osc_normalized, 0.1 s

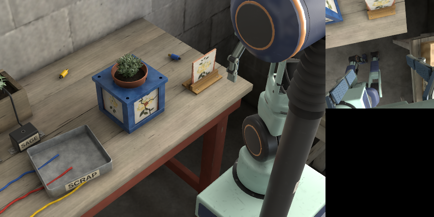R 268 -223 202, 0 0 -100, 7 -100 0, 138. Base. Camera -293 657 1025, 51 -50 -70, -69 -72 0

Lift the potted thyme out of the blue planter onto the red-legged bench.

[0.095, 0.089, 0.022, -0.001, 0.002, 0.146, -1.00, 0.000, 0.000, 0.000]
